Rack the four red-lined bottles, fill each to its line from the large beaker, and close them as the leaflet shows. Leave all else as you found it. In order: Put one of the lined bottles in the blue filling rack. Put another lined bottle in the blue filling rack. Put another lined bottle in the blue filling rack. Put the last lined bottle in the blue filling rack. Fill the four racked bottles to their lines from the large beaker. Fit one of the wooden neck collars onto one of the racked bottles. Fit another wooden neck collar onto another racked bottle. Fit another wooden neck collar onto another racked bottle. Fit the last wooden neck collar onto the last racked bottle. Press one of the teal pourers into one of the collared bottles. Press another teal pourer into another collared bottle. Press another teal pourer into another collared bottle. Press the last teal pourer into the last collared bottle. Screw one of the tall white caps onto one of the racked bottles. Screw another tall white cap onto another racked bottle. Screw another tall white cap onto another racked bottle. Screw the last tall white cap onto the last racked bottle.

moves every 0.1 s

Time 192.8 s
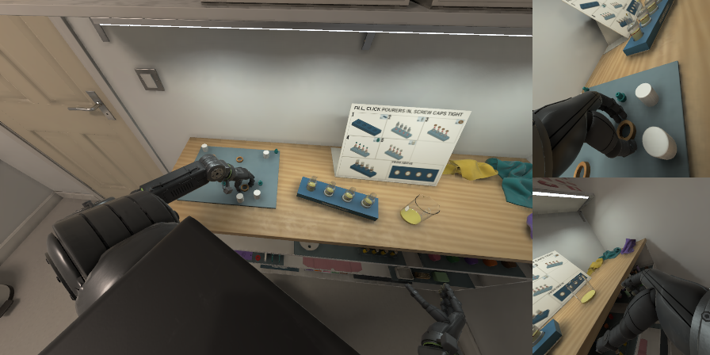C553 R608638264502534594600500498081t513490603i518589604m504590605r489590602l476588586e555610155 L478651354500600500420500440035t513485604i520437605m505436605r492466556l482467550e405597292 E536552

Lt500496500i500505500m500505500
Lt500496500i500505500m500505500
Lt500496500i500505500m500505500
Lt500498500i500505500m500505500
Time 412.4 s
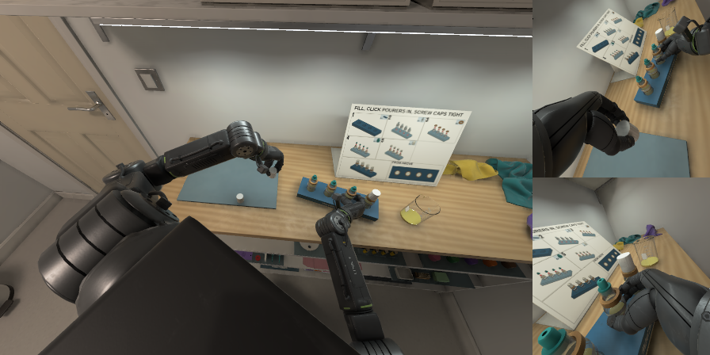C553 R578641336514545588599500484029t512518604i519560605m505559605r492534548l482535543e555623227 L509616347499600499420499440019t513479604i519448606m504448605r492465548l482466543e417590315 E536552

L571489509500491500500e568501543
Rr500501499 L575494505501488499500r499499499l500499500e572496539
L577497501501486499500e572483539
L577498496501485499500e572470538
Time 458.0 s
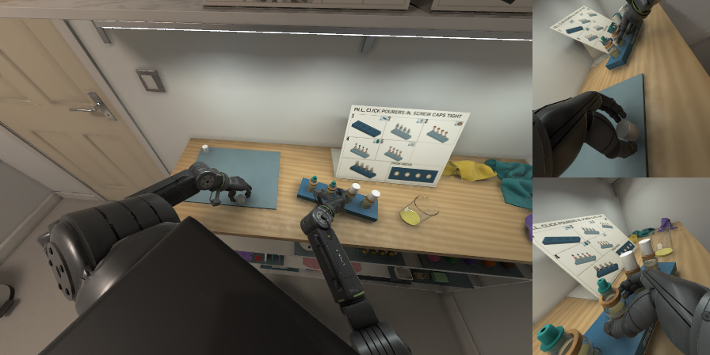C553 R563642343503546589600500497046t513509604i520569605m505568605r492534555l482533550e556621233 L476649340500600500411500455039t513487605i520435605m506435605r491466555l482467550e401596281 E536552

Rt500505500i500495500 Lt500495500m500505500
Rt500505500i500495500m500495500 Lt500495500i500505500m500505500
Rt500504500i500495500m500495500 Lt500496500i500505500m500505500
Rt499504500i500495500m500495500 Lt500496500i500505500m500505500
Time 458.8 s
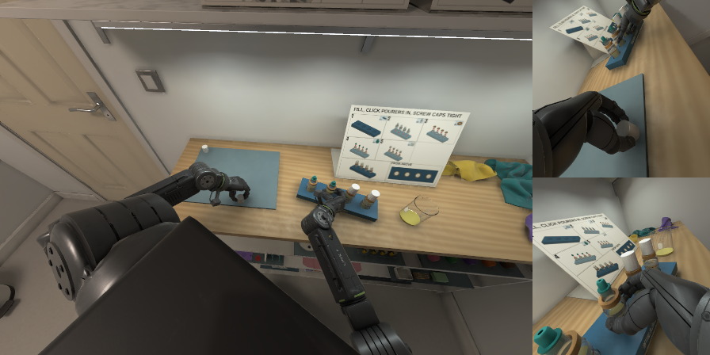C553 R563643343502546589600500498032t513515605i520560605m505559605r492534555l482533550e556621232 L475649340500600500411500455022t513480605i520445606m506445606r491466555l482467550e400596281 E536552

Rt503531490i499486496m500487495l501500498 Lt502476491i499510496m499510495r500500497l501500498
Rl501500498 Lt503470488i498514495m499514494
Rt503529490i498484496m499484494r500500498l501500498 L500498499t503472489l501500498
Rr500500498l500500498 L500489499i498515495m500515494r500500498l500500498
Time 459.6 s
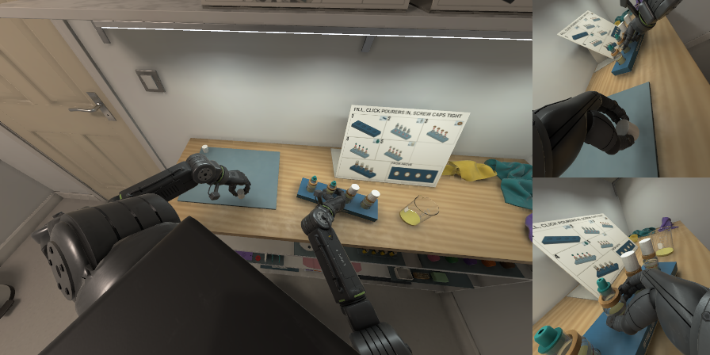C553 R563643343502546589600500498029t513517604i520559605m505559605r492534550l482533545e556621232 L476640340500600500411500455019t513477604i521446605m506445605r492466550l482467546e399593283 E536552

L533447509
Rr500501498l500501499 L545452513
L554461516t503472488r500499498l500499499e531498559
L561470517500499500500e540501560
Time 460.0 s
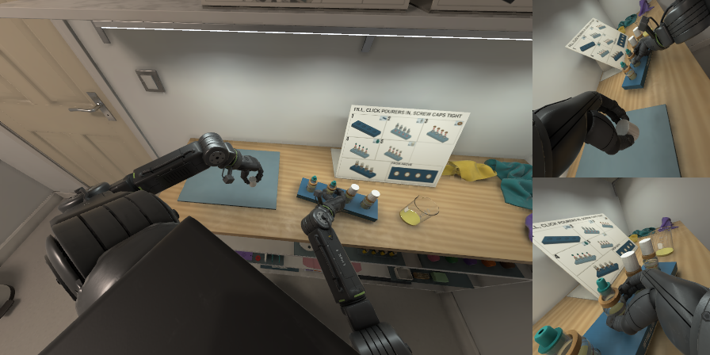C553 R563643343502546589600500498029t513517604i520559605m505559605r492535548l482534543e556621232 L491625345499600500411499455019t513477604i521446605m506445605r492466548l482465544e404591298 E536552

L565477517501497499500e549505557
L568480515501491499500e555507553
L569482512501486499500e560507548
L571483508501481499500e565505544
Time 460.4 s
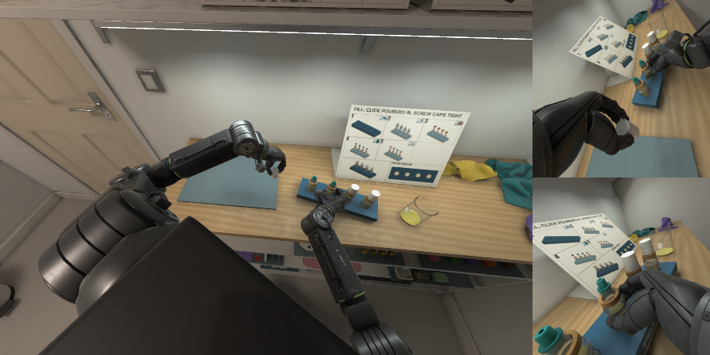C553 R562643343502546589600500497029t513517604i520559605m505559605r492535548l482534543e556621232 L511619349499600499415499447019t513477604i521446605m506445605r492465548l482465543e419593314 E536552

L572483504501479499500e569499541
L574483499501478499500e569484544
L574483494501478499500e568461549
L573484489501478499500e569439550
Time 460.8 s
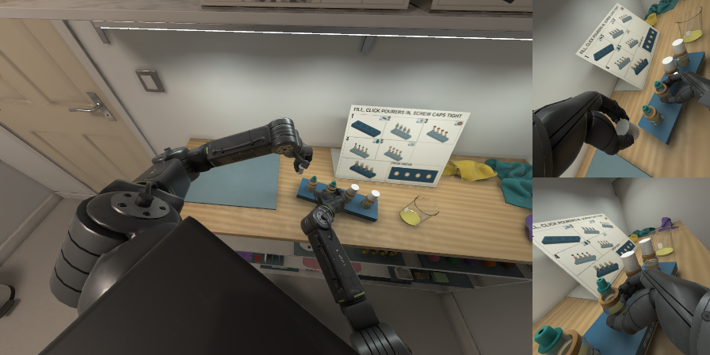C553 R562643343502546589600500497029t513517604i520559605m505559605r492535548l482534543e556621232 L533614349500600499430499429019t513477604i521446605m506445605r492465548l482465543e440590328 E536552

L571487487501478500500e573426545
L568493487501478500500e579427532
L565501488501478500500e581437518
L553511490502480500500t504472489i497515495r500499499l500500499e571453506
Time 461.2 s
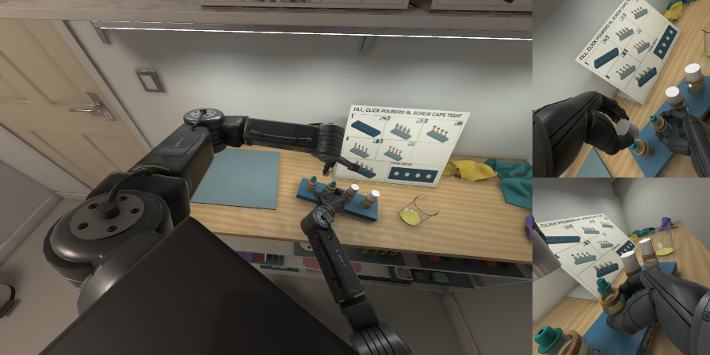C553 R562643343502546589600500497029t513517604i520559605m505559605r492535548l482534543e556621232 L554613345500600499448499415019t513477604i521446605m506445605r492465547l482465543e463569339 E536552

L540520492502483500500e559471498
L524524495501488499500e540482496
L512523497501492499500e526489496
L505515499e513492498
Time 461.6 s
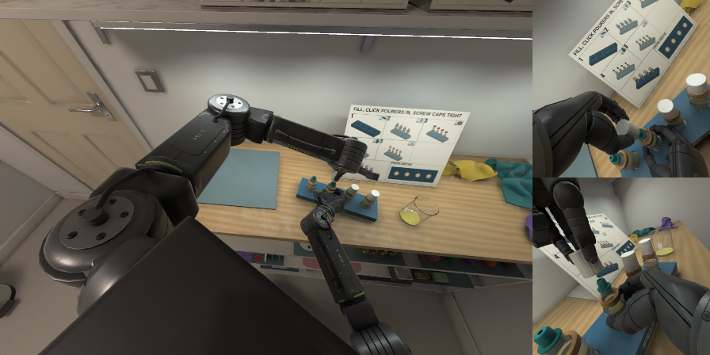C553 R562643343502546589600500497029t513517604i520559605m505559605r492535548l482534543e555621232 L561620344500600500460500409019t513477604i521446605m506445605r492465547l482465542e478562339 E536552

L501508499
hold
hold
hold
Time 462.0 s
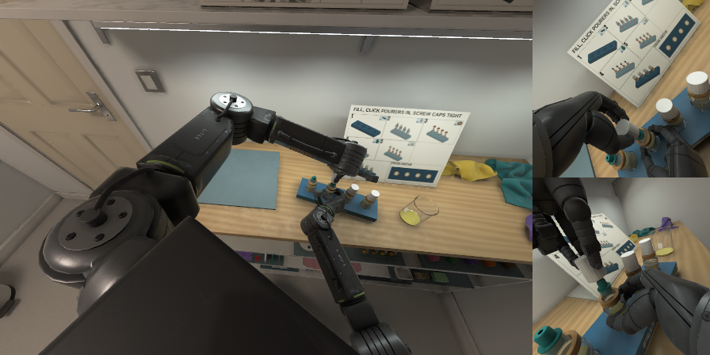C553 R562643343502546589600500498029t513517604i520559605m505559605r492535548l482534543e556621232 L562621344500600501460501408019t513477604i521446605m506445605r492465547l482465542e479560339 E536552

hold
hold
hold
hold
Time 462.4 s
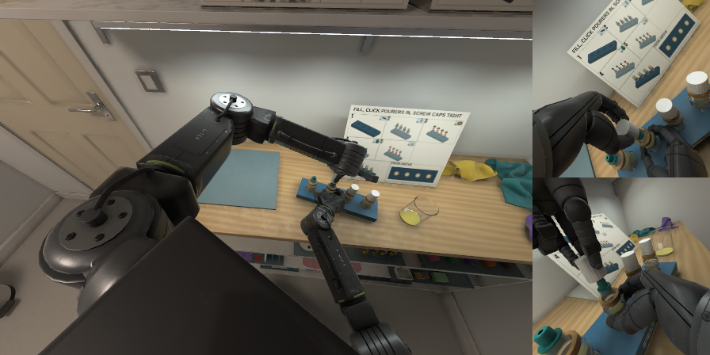C553 R562643343502546589600500498029t513517604i520559605m505559605r492535548l482534543e556621232 L562621344500600501460501408019t513477604i521446605m506445605r492465547l482465542e479560339 E536552

hold
hold
hold
hold
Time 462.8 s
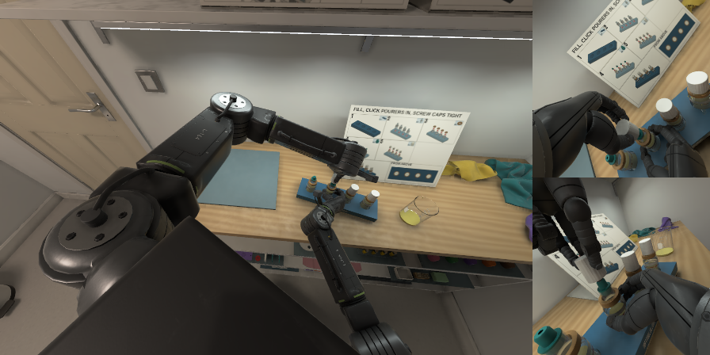C553 R562643343502546589600500498029t513517604i520559605m505559605r492535548l482534543e556621232 L562621344500600501460501408019t513477604i521446605m506445605r492465547l482465542e479560339 E536552

hold
hold
Rt501529490r500501499l500501499 L500501499
L500503499t505472488i497515494r499499500
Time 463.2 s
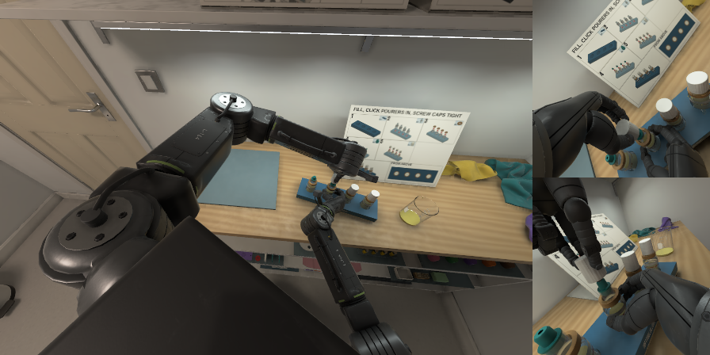C553 R562643343502546589600500498029t513517604i520559605m505559605r492535547l482534543e556621232 L562621344500600501460501408019t513477604i521446605m506445605r492465547l482465542e479560339 E536552

L501505500e504500499
L501506500e505498499
L501507500e506496499
L500507499499500500500e505497499
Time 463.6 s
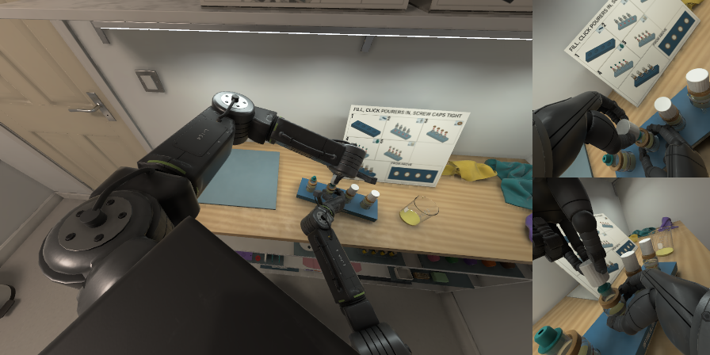C553 R562643343502546589600500498029t512517604i520559605m505559605r492535547l482535542e556621232 L562623345500600501460501408019t516477604i520446605m506446605r491464547l482465542e480560338 E536552

L500507499e505498499
L500507499t501472489m499513494e505498499
L500507499e505498499
L500507499e505498499
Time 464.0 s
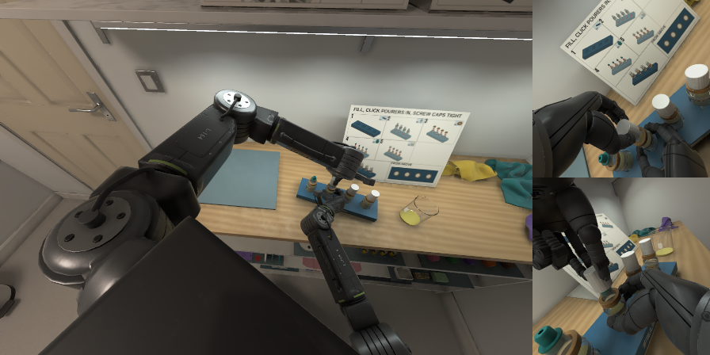C553 R562643343502546589600500498029t512517604i520559605m505559605r492535547l482535542e556621232 L562626345500600500460500408019t515477604i520446605m506446605r491464547l482465542e481559338 E536552

L500507499e504499499
L499508499e504499499
Rt504529490r500501500 L500498499e500500500
Le500501500
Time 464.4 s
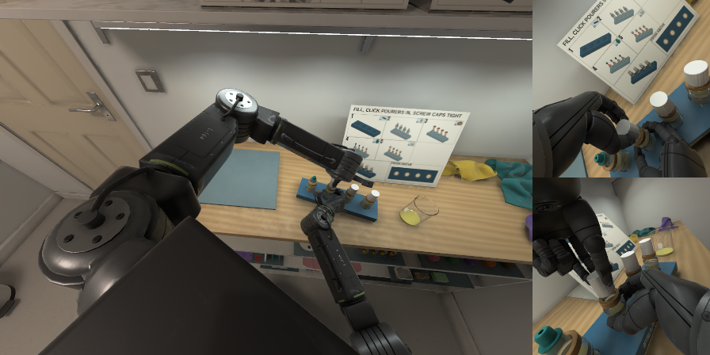C553 R562643343502546589600500498029t513517604i520559605m505559605r492536547l482535542e556621232 L562627345500600500460500408019t515478604i520446605m506446605r491464547l482465542e482559338 E536552

hold
hold
Lt501472489
hold
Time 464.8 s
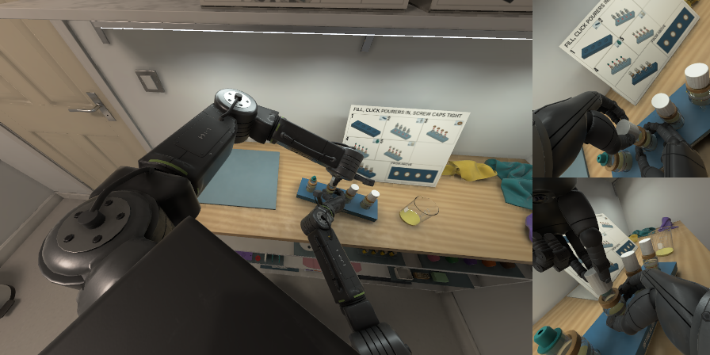C553 R562643343502546589600500498029t513517604i520559605m505559605r492536547l482535542e556621232 L562626345500600500460500408019t515478604i520446605m506446605r491464547l482465542e481559338 E536552

hold
hold
L499500499
hold
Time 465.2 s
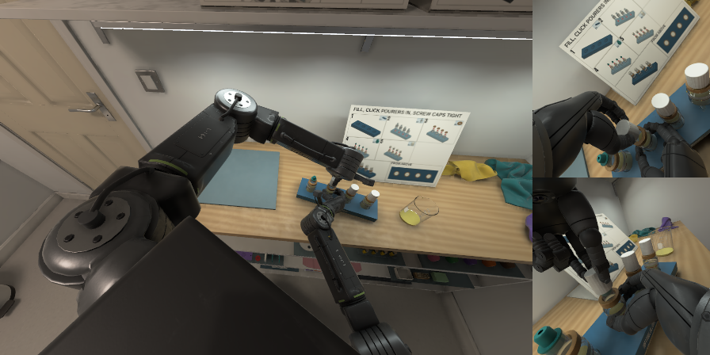C553 R562643343502546589600500498029t513517604i520559605m505559605r492536547l482535542e556621232 L562627345500600500460500408019t514478604i520446605m506446605r491464547l482465542e481559338 E536552

L500501500
hold
L501500499
L501500498
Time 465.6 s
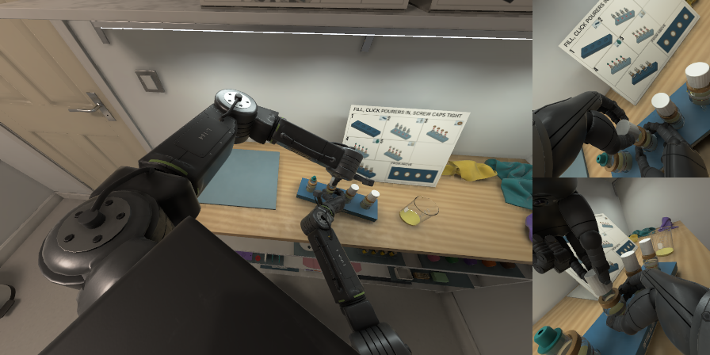C553 R562643343502546589600500498029t513517604i520559605m505559605r492536547l482535542e556621232 L562627345500600500460500408019t514478604i520446605m506446605r491464547l482465542e481559338 E536552

L501500497t501472489
L500500497
L499500497
L498500498
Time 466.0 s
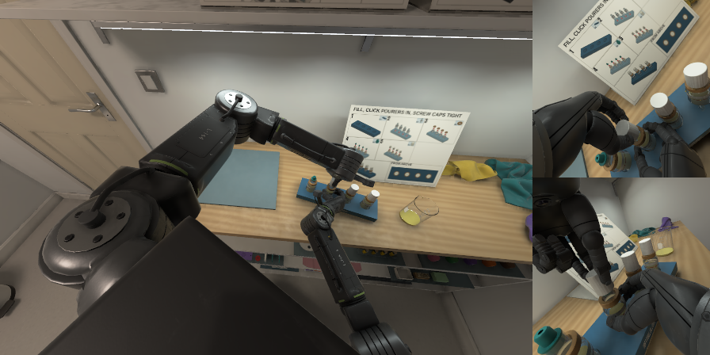C553 R562643343502546589600500498029t513517604i520559605m505559605r492536547l482535542e556621232 L562627344500600500460500408019t512477604i520446605m506446605r491464547l482465542e482559338 E536552

hold
L498500500
hold
L500500500
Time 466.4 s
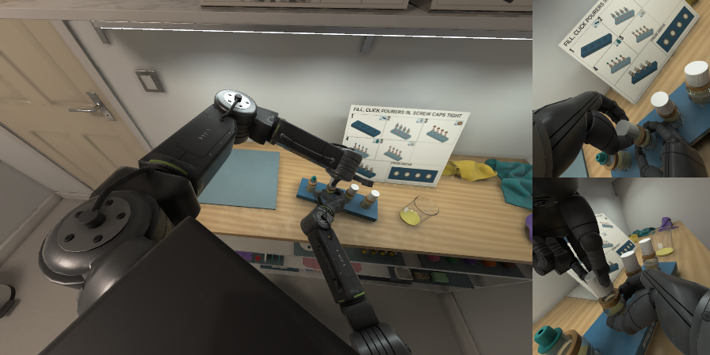C553 R562643343502546589600500498029t513517604i520559605m505559605r492536547l482535542e556621232 L562627345500600500460500408019t512477604i520446605m506446605r491464547l482465542e481559338 E536552

L501500499
hold
hold
hold
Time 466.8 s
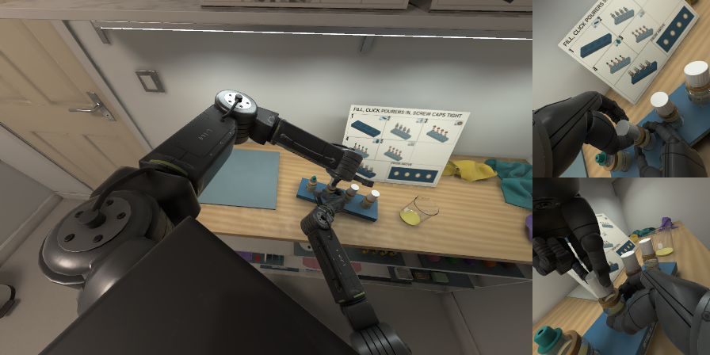C553 R562643343502546589600500498029t513517604i520559605m505559605r492536547l482535542e556621232 L562628345500600500460500408019t512477604i520446605m506446605r491464547l482465542e481559338 E536552

hold
L500501499
L500504499t504472488i498514495
hold
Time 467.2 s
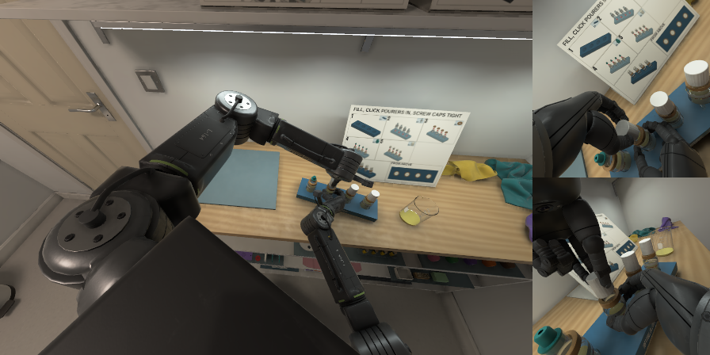C553 R562643343502546589600500498029t513517604i520559605m505559605r492536547l482535542e556621232 L562628345500600500460500408019t512477604i520446605m506446605r491464547l482465542e481560338 E536552

L500503499
hold
hold
L499500499500502500500t504473490i498513495
